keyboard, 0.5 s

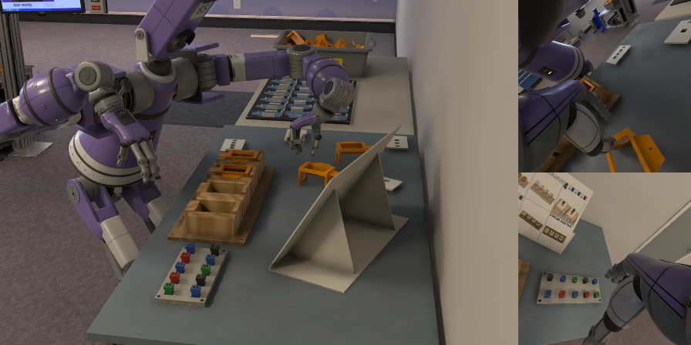R -272 596 1424, 0 100 0, 76 0 -65, 96, tips 15 -12 123, 21 106 124, 4 106 125, -13 107 122. L 135 738 1904, 0 100 0, 86 0 -51, 28, tips 15 -26 124, 24 -69 125, 6 -68 125, -10 -40 66. Base. Camera 843, 0 39 92, 100 0 0

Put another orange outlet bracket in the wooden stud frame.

L> d1 f39
